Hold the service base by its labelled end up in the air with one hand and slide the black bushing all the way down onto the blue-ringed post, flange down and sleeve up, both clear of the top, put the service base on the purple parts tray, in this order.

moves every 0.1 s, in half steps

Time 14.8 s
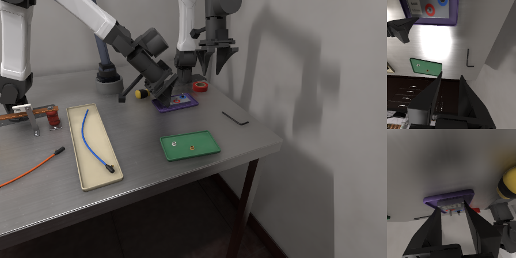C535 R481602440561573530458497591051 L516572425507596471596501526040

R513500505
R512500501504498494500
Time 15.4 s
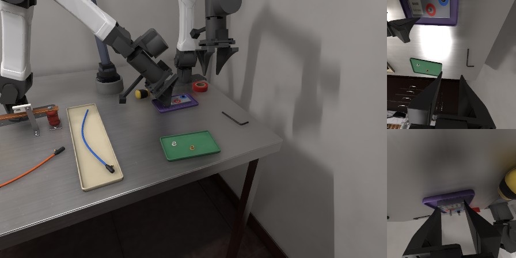C535 R481602441562572531458497591051 L516572425507596471596501526040

hold
R508498503503498496512
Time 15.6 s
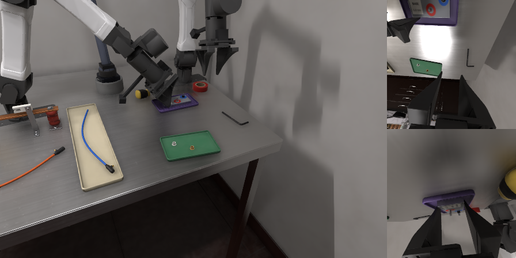C535 R481602441562572531458497591051 L516572425507596471596501526040

hold
hold
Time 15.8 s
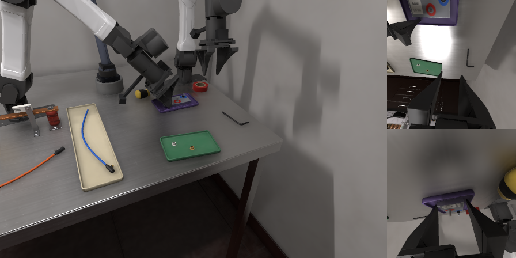C535 R481602441561572531458497591063 L516572425507596471596501526040

hold
R507484501
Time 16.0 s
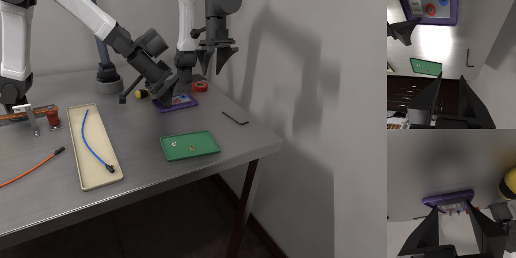C535 R481602441562572531458497591063 L516572425507596471596501526040

R504460498
R494434492498500501500
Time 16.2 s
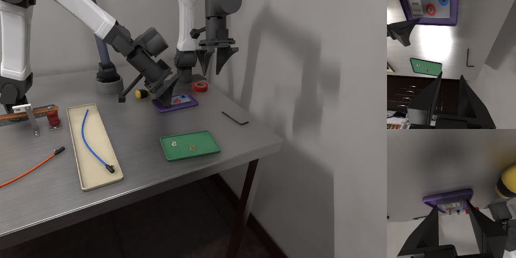C535 R480600440560573531458496591063 L516572425507596471596501526040

R487410482493502504500
R484402477490502507500
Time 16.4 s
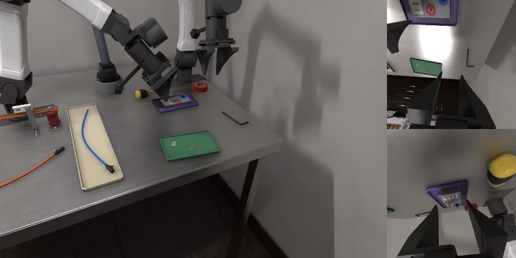C535 R478593439558576529458497591063 L516572425507596471596501526040

R480410478489502510500
R477430480490500512500
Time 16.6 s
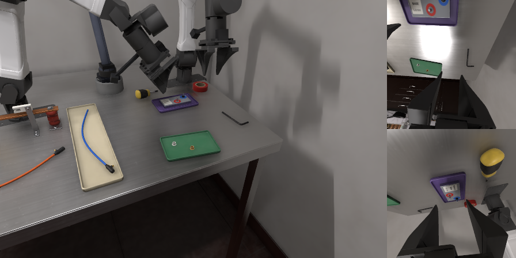C535 R476586437554580526459498591063 L516572425507596471596501526040

R479450484492500511500
R486466489495500507500
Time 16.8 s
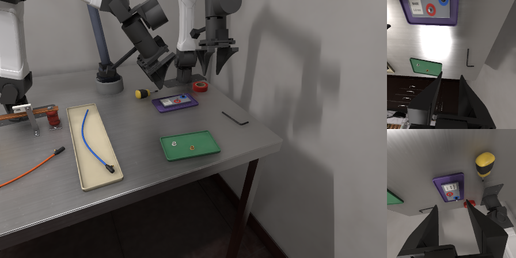C535 R474583436550583525458498591063 L516572425507596471596501526040

hold
hold
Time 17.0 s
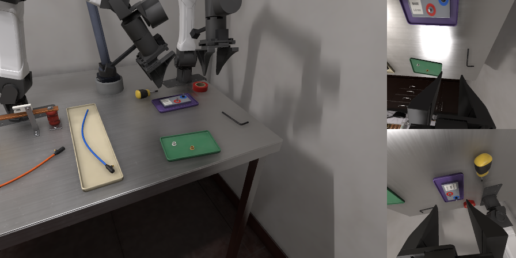C535 R473582436550583525458498591063 L516572425507596471596501526040

hold
R504486494
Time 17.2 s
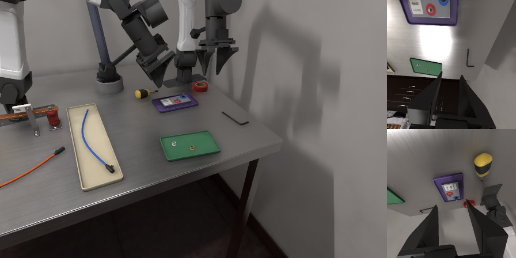C535 R473582436550583525458498591063 L516572425507596471596501526040

hold
hold
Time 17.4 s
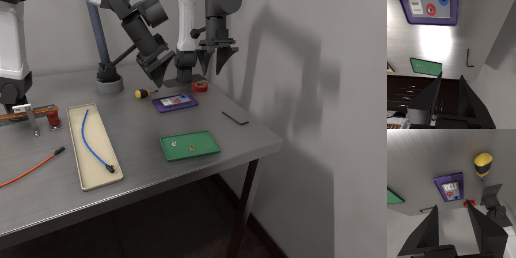C535 R473582436550583525458498591063 L516572425507596471596501526040

hold
hold
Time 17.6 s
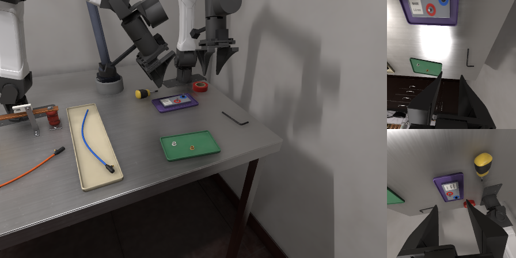C535 R473582436550583525458498591063 L516572425507596471596501526040

hold
hold
